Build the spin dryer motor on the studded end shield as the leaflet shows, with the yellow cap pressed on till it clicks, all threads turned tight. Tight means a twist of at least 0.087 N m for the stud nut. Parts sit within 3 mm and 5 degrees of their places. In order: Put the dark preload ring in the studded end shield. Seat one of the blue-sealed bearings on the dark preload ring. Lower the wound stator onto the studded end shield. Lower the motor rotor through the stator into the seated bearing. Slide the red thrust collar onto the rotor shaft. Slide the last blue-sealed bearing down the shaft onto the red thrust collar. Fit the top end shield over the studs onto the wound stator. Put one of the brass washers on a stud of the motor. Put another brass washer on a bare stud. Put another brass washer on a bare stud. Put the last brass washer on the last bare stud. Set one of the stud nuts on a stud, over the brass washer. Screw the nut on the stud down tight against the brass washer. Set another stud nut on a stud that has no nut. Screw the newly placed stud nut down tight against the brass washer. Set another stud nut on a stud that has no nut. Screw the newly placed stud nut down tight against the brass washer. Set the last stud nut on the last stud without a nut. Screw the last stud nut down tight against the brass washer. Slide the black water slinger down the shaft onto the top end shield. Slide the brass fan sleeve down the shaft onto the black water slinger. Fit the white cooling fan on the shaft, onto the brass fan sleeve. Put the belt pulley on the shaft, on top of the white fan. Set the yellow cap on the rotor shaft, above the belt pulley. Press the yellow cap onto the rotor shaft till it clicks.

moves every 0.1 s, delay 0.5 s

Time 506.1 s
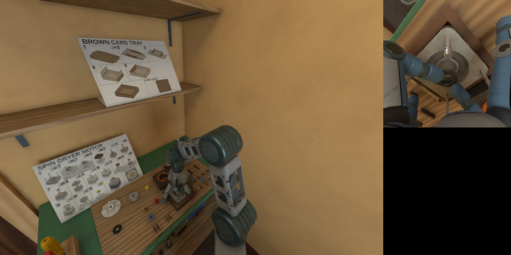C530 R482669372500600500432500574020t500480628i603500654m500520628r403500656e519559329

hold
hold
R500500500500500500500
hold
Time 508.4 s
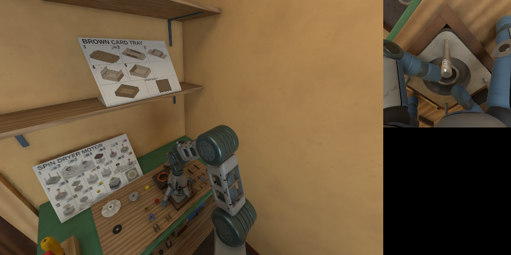C530 R481673372500600500432500574025t500478627i604500653m500522628r401500655e517560330

R472492472500483499500i506500495
R470503470500483500500m500499499r497500497
R470509470499483500500
R471511470499483500500
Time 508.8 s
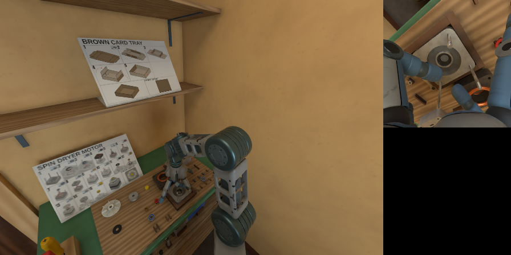C530 R479656370499600501420499560025t500478627i616500645m500522628r385500646e523557323

R471514470500483500500
R472517471500483500500
R476522476500483501500
R482527481500484501500
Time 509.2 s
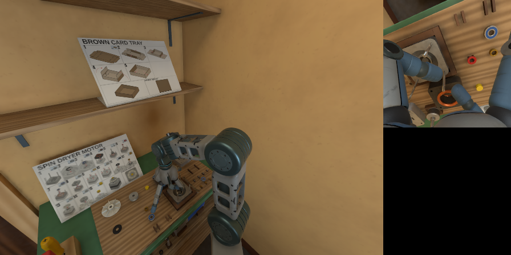C530 R468651359500600501407500537025t500478627i623500639m500522628r377500639e521556319

R489527487499487500500
R494524494499490500500
R498516499500494501500
R500506500
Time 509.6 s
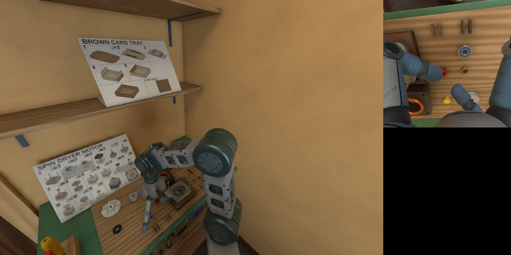C530 R456657346501600500401501512024t500478627i624500639m500521627r376500638e512557319

hold
hold
R500501500500500500500t500499500m500501500
R501507500t500496500m500504500
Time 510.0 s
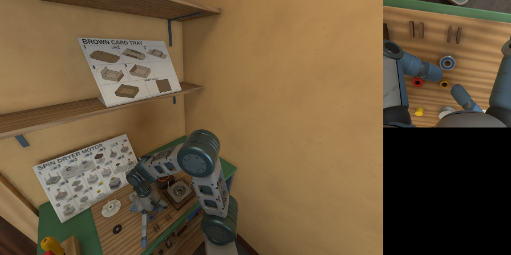C530 R450669340501600500400501491024t500478627i624500639m500521627r376500638e503559321

R500514500
R500518500
R500519500
R501516500
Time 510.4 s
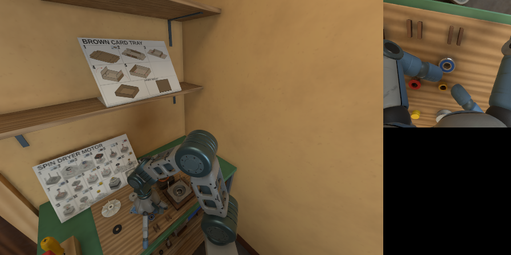C530 R450670340500600500401500489024t500478627i624500639m500521627r376500638e502559321

R501511500
R500506500
Rr499500499
hold
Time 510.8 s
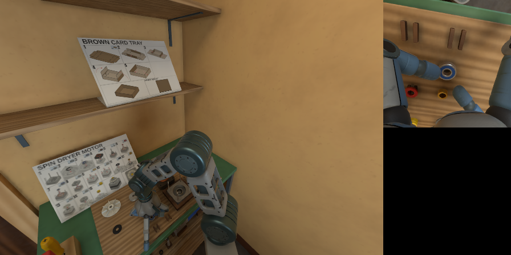C530 R450677340500600500401500489031t500474627i624500639m500525627r376500638e499561322

hold
R500500500t500505500m500495500r502500502
Rr502500502
Rt500505500m500495500
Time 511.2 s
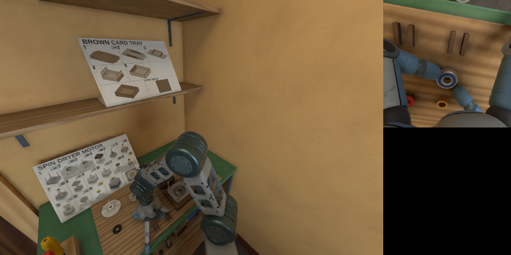C530 R450681340500600501401500489032t500474627i624500639m500525627r375500637e495562323

Rt500501500m500495500
Rt500501499m500498498r502500502
Rt500502498i498500502m500497497r504500504
Rt500503498i496500503m500496497r506500505
Ri496500504m500497498r506500506
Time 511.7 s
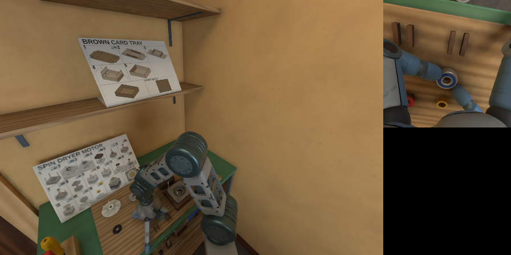C530 R450681340500600501401500489028t500477627i624500639m500524627r374500636e495562323

R500496500i496500503
R500487500i494500505r507500506
R500475500499502500500i496500503m500496497
R501463500500505500500t500503498i494500504r504500503
R503455502500510500500i495500503m500495497r506500504
R505451505499515500500t500504498i494500504m500495496r507500505
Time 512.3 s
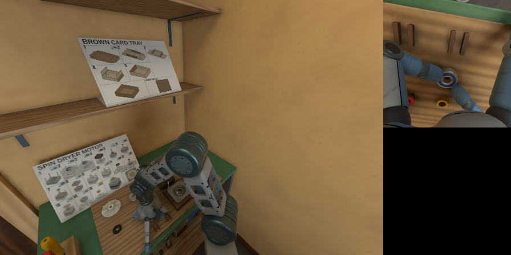C530 R450680340500600501401500490022t500479627i620500641m500520627r375500638e496562323

R511453512499518499500t500504497i494500504m500494495r507500505
R519459520500519499500i494500504m500493495r507500505
R527471528500519499500t500505496i493500504m500493494r507500505
R533486534500518499500i493500504m500492494r507500504
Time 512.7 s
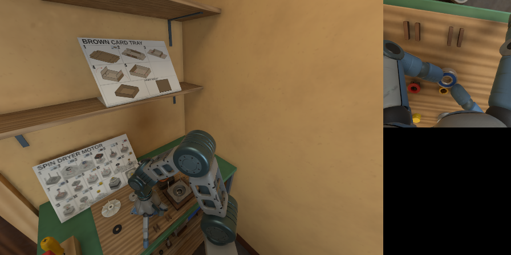C530 R450670340500600500400500493022t500479627i615500645m500521627r383500644e502559320

R536497538499518499500i493500504m500492493e517501506
R536501538500519500500e515501508
R535510536500519500500i496500502r504500502
R531521532500518500500i497500501r505500502
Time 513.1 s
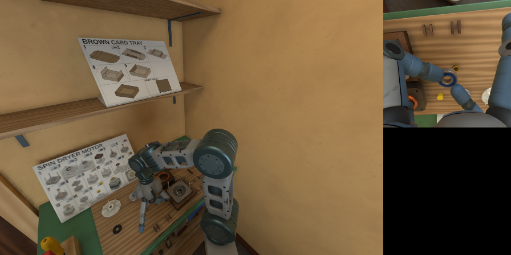C530 R455650345499600500402499518022t500479627i608500650m500521628r390500649e515556317

R524532525500517500500
R516538516501516500500
R508537508501514499500
R502530503501511500500
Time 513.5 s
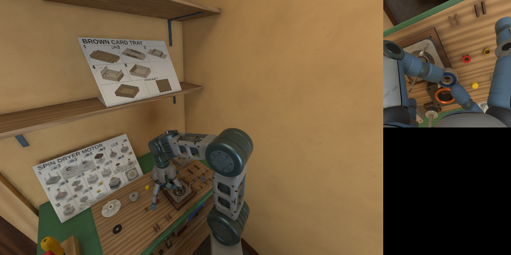C530 R470647360500600500410500544022t500480627i601500654m500521628r397500653e523556318

R501519500501507500500
R501507499
hold
R499500500
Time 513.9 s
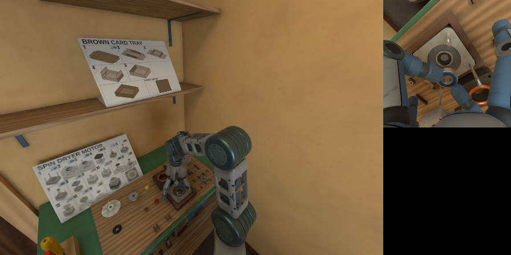C530 R481660371500600499425500566022t500480627i598500655m500521628r402500655e522558325

hold
R500501500
R500503500
R500504500
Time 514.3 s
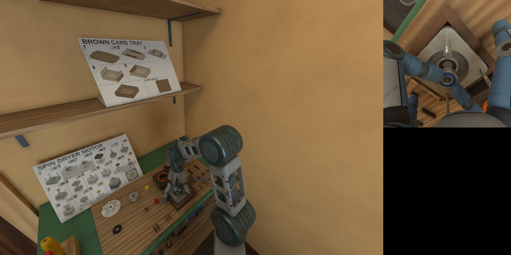C530 R482669372500600500433500574022t500480627i598500655m500521628r402500655e519559329

R500505499
R500505499
R500505500
R500505500
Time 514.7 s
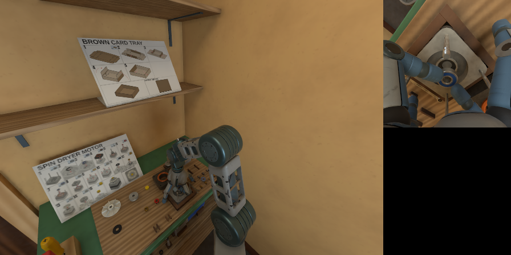C530 R481669372500600500433500574022t500480627i598500655m500521628r402500655e519559329

R500506500
R500506500
R500505500
R500505500
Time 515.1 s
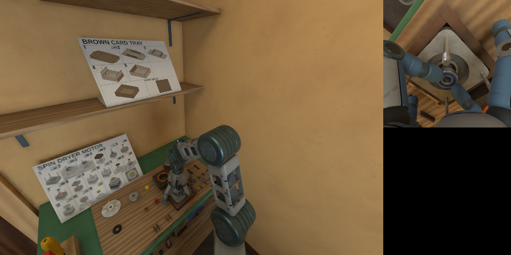C530 R481671372500600500433500574022t500480627i598500655m500521628r402500655e518560330

R500505499
R500504500
R500502500
hold
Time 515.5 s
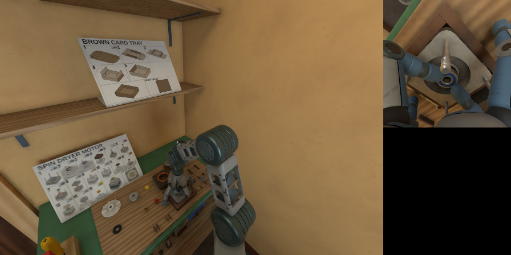C530 R481674372500600500433500574022t500480627i598500655m500521628r402500655e517560331

hold
Rt500503498m500496497
Rt500499500m500499500
Rt500498500m500502500
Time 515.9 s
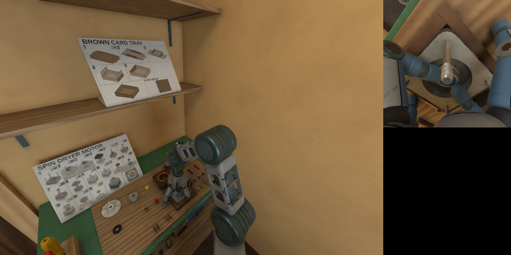C530 R481676372500600500433500574022t500479627i598500655m500521627r402500655e516561332

R500500500
R500493500t500498500
R500484500i502500499r498500499
R500477500i511500494m500501500r489500494
R500473500i518500490r483500490
R500473500i516500490r484500490
R500476500i513500491r488500492
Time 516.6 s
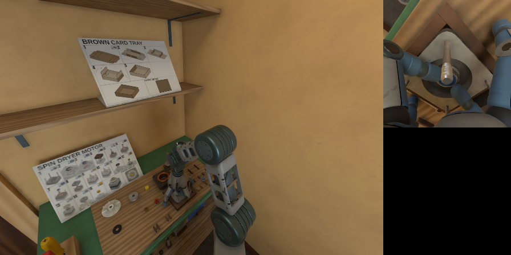C530 R481676372500600500433500574024t500478627i598500655m500522627r401500655e516561332

R500486500i510500492r491500493
R500495500i508500493r493500494
Rr494500495
hold
